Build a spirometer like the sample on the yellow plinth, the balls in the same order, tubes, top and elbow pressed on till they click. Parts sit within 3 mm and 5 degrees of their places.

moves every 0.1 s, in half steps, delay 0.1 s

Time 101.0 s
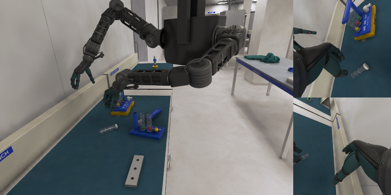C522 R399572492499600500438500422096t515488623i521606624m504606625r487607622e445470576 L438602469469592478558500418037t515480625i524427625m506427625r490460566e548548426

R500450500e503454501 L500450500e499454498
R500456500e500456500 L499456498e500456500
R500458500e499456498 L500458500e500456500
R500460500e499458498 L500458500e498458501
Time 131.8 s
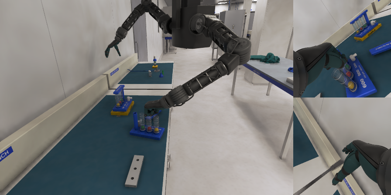C522 R415556648499600500407499465096t515488623i521606624m504606625r487607622e498453697 L494615453473596511589529466000t535435602i521458564m505460563r490462559e602533458

L517552515
L517550515
L515540512502500492500m501500501
L510526508501500494500
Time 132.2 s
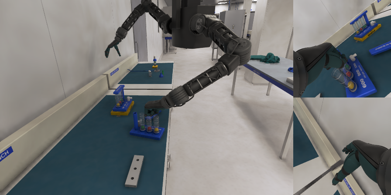C522 R415557648499600500407499465096t515488623i521606624m504606625r487607622e498453697 L494615453473595512589530465000t535435602i521458564m505460563r490462559e603534458

L506514506499500496500
L501502502499500498500m500500501
L497494502
L489486505m500500501
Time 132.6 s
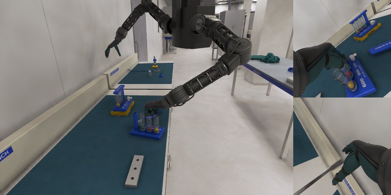C522 R416557648499600500407500465096t515488623i521606624m504606625r487607622e498453697 L494615453473596510589529465000t535435602i521458564m506460564r490462559e603533458

L477486508
L469492511
L465500516
L467504515m500500499
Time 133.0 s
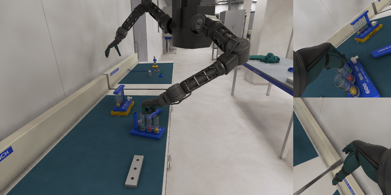C522 R416556648499600500407500465096t515488623i521606624m504606625r487607622e498453697 L490613454473596511589529465000t535435602i521458564m506460564r490462559e600533458

L477510508e479510502
L491516504
L499518503502500499500
L503520505
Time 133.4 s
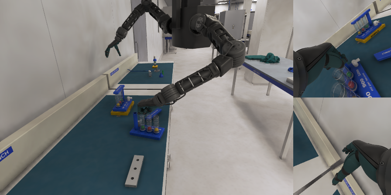C522 R416556648499600500407500465096t515488623i521606624m504606625r487607622e498453697 L485614456474596511589529465000t535435602i521458564m506460564r490462559e596536458

L509526506502500496500
L513534508m499500501
L517542510503502493500
L521550513
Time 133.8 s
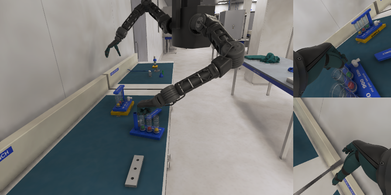C522 R415556648499600500407499465096t515488623i521606624m504606625r487607622e498453697 L484615457473596511589529466000t535435602i521458564m506459563r490462559e596537459

L519550514503500491500
L519548514503500491500m500501502
L514538510502502492500
L510526508499502496500
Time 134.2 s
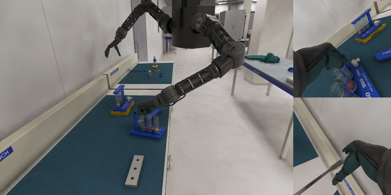C522 R415556648499600500407499465096t515488623i521606624m504606625r487607622e498453697 L484615456473596512589529466000t535435602i521458564m505459563r490462559e596537459

L505514504
L501500502499500498500
L501490502
L499476503
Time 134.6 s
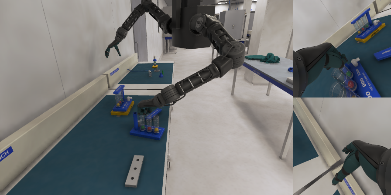C522 R416557648499600500407500464096t515488623i521606624m504606625r487607622e498453697 L485615456474596510589528465000t535435602i521458564m505460564r490462559e596537458

L499456498
L499444498m500499499
L502438499
L500440500
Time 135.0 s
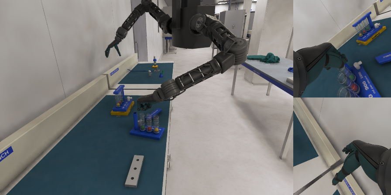C522 R416556648499600500407500464096t515488623i521606624m504606625r487607622e498453697 L485607456474596510589528465000t535435602i521458564m505460565r490462559e598531456

L500448500
L501458502
L501468502
L500476500
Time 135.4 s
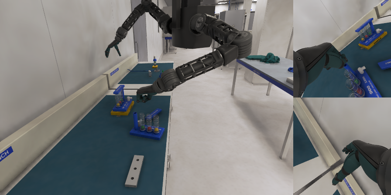C522 R416556648499600500407500465096t515488623i521606624m504606625r487607622e498453697 L485596456474596510589528465000t535435602i521458564m505459564r490462559e600524454

L498486501
hold
hold
hold
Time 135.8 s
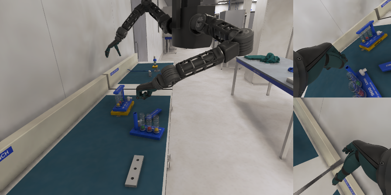C522 R416556648499600500407500465096t515488623i521606624m504606625r487607622e498453697 L485592457474596510589528465000t535435602i521458564m505459564r490462559e601522454

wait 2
Lt499506506i500505512m500501505
Lt498525518i500500540m500502522r500500501
Lt489551523i502470559m500474552r500499504
Lt486562515i505438548m501441554r500498506
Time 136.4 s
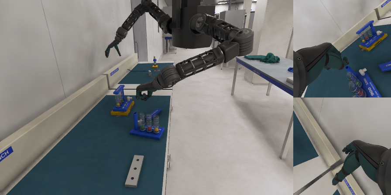C522 R416556648499600500407500465096t515488623i521606624m504606625r487607622e498453697 L485592457474596510589528465000t535451616i520464591m505462580r490462559e601522454

Lt486552503i503437518m501442534r500498506
Lt489530496m501458508
Lm501482500
Lm500492499
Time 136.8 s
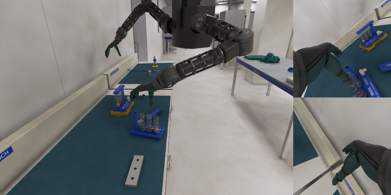C522 R416556648499600500407500465096t515488623i521606624m504606625r487607622e498453697 L485592457474596510589528465096t517510624i524396625m506399626r490460566e601522454

hold
hold
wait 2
L503500508t500491501i500506501m500505500
L505502518500502500500t500483501i500515501m500512500
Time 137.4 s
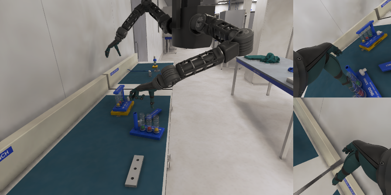C522 R416556648499600500407500465096t515488623i521606624m504606625r487607622e498453697 L485592457474596510589528465096t515512623i524395624m506394625r490460566e601522454

L510514532502504496500t500484501i500514501m500512500e499494498
L514526546504506492500t500494500i500511500m500512500
L518540567504510485500t500496500i500504500m500505500
L525552587507514478500i500503500m500505500
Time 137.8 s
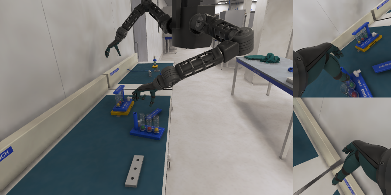C522 R416556648499600500407500465096t515488623i521606624m504606625r487607622e498453697 L487596464478597513589525463071t515496624i523412626m506409625r490460566e601521454

L526558596508518476500t500493500i500501500m500501500
L529560596507518474500t500487500i500504500m500505500r500499498
L528558592507518474500t500501500i501500500m500502500r500499500
L526556589505518475500t500504500i500499500r500500501
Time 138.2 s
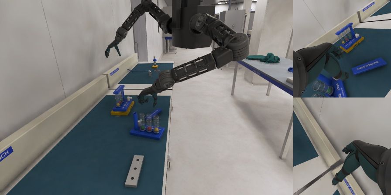C522 R416556648499600500407500465096t515488623i521606624m504606625r487607622e498453697 L494608485498598519587511453057t515487624i523415626m506413625r490459565e597527455

L521548575503514479500
L517540561503510483500
L513532544502506489500t500501500
L511528534501504494500
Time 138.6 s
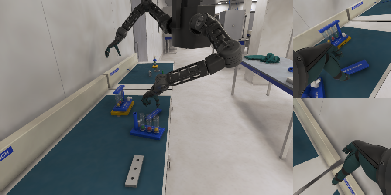C522 R416556648499600500407500465096t515488623i521606624m504606625r487607622e498453697 L499618500513597521583501445064t515492624i523413626m506413625r490460566e592535457

L506526520
L503524508
L500514500
hold
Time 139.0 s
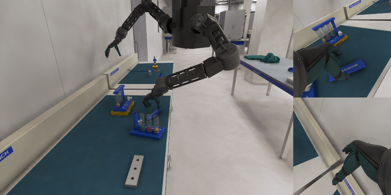C522 R416556648499600500407500465096t515488623i521606624m504606625r487607622e498453697 L500623503515597521583500444064t515493624i523413626m506413625r490460566e590539459

hold
L502510499t500495500i500504500m500505500
L502522499
L501532502t500495500i500504500m500505500e491510504
L500536500t500496500i500504500m500505500
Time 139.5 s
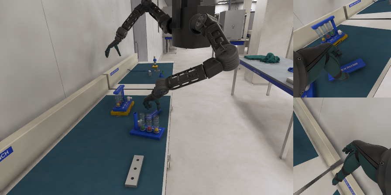C522 R416556648499600500407500465096t515488623i521606624m504606625r487607622e498453697 L500625503515597521583500444058t515489624i523416626m506417625r490460566e590540460

L499530498t500496500i500505500m500505500
L500526500t500496500i500505500m500505500
L500520500t500496500i500505500m500505500
L500516500t500496500i500505500m500505500
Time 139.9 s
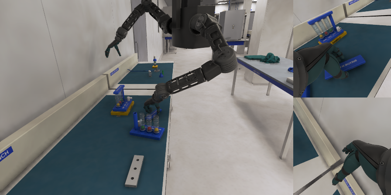C522 R416556648499600500407500465096t515488623i521606624m504606625r487607622e498453697 L500632503515597522583500444047t515485624i523422626m506423625r490460566e588543461

L500508500t500496500i500505500m500505500
Lt500496500i500506500m500505500
Lt500496500i500506500m501505500
Lt500496500i500506500m501505500
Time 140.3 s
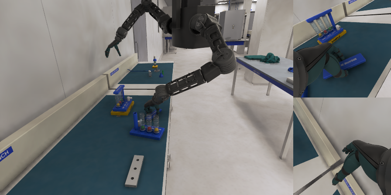C522 R416556648499600500407500465096t515488623i521606624m504606625r487607622e498453697 L500634503515597521583500444036t515480624i523428626m506429625r490460566e588544462

Lt500501500i500506500m500499500
Lt500495499i500502499m500502499r500500499
Lt501486497i499505498m499505498r500500497
Lt502478495i499508497m499509497
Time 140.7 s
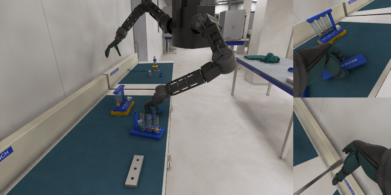C522 R416556648499600500407500465096t515488623i521606624m504606625r487607622e498453697 L500634503515597521583500444034t515481625i524432626m506431625r490460566e588544462

L500488500i499509498m500509497r500500497
L500472500500502500500t501480495i499511497m500510496r500500497
L499448496500506500500r500500497
L497428492500514500500m499510497r500500497
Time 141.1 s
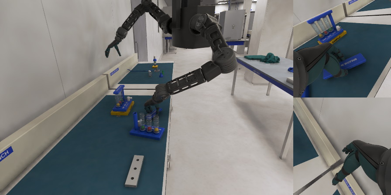C522 R416556648499600500407500465096t515488623i521606624m504606625r487607622e498453697 L500631503515597521582500443031t515478624i524432625m506432625r490460562e589543461

L494412480500534500500r500499497
L490408468500554500500
L484414451500564500500t502480495r500499497
L482426437500566500500
